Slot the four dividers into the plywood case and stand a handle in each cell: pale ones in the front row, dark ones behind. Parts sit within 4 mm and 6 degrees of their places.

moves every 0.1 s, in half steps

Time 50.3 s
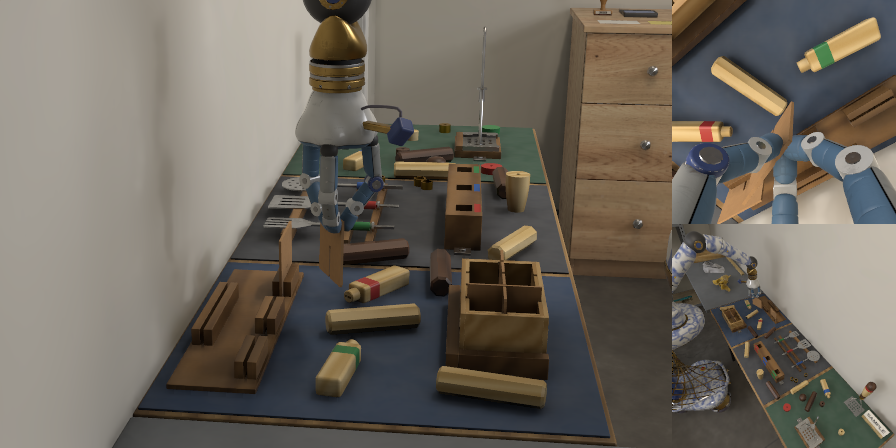C518 R503592531499600500406499466000t500491646i506504645m495504645e571489523

R563488497499462498500
R563488497501462497500
R561488498501462497500
R561488498500462500500
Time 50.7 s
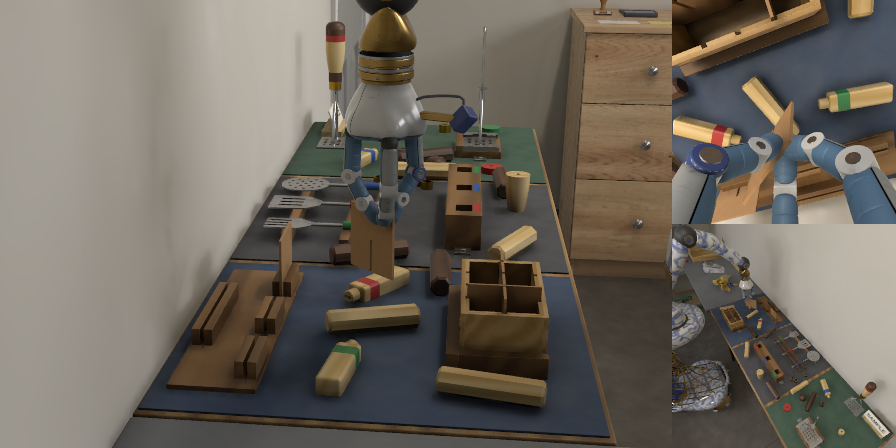C518 R516590531500600500419500441000t500491646i506504645m495504645e580481524

R563488497499462498500
R562488495499462498500
R561490498499462498500
R563488497500462500500
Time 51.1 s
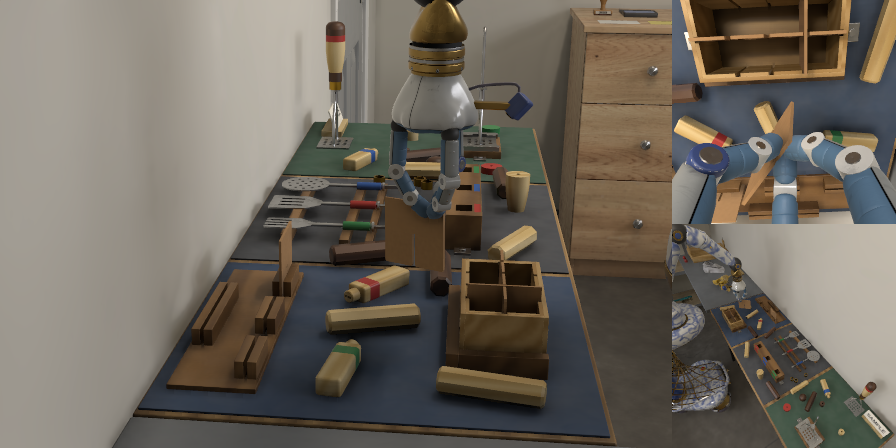C518 R529588530500600500439500421000t500491646i506504645m495504645e590474525

R563488497500462500500
R563488497499462498500
R561488498499462498500
R561490498499462498500
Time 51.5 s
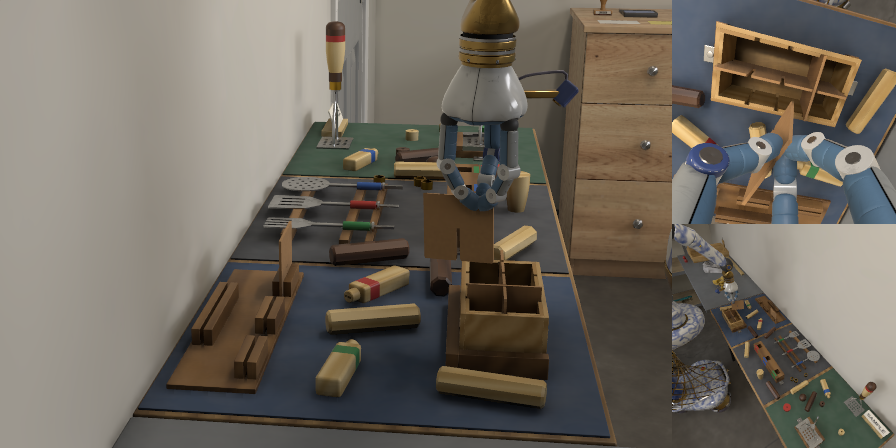C518 R542585529499600500464500407000t500491646i506504645m495504645e601468525

R560490496499462498500m517487487
R556492498500466500500
R546504498500474500500
R532516498501482497500
